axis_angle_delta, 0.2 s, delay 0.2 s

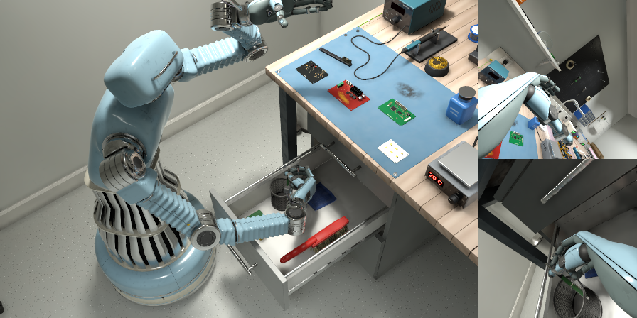R 548 149 142, -77 59 -25, 64 73 -23, 4, tips 19 72 129, 24 91 123, 6 92 124, -11 63 88, -24 73 93. L 588 193 788, 63 -77 10, -75 -64 -16, 108, tips 16 -23 126, 25 -155 127, 7 -155 127, -11 -156 122, -28 -156 103. Camera 713 -888 1575, -20 59 -78, 98 20 -10

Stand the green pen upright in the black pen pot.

right position: 0.5 -0.5 -1.4; rotation: 0.53 0.43 0.73 2.4; gripper: 0.0; thumb: 0.0 0.7 -0.2; index: -0.1 -0.4 -0.2; middle: 0.0 -0.4 -0.2; ring: 0.0 0.0 0.0; little: 0.3 0.0 -0.1
left position: 0.0 0.0 0.0; rotation: 0.24 -0.77 -0.60 0.1
